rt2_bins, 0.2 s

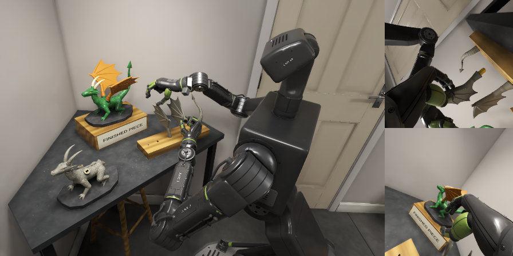R 568 -130 254, 50 20 -84, 83 17 53, 40, tips 15 19 124, 23 74 125, 6 74 125, -10 40 66, -21 39 60. L 431 -173 170, 88 -45 15, 47 87 -12, 4, tips 15 -37 124, 24 -56 126, 6 -54 125, -10 -43 56, -22 -42 51. Base. Camera -29 664 771, 37 -74 -55, -87 -49 8

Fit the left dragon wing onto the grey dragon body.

0 128 128 128 128 128 128 149 128 128 128 128 128 128 128 128 128 128 128 128 128 128 128 112 155 127 130 109 109 255 128 128 128 128 128 128 128 128 128 128 128 128 128 128 128 128 128 128
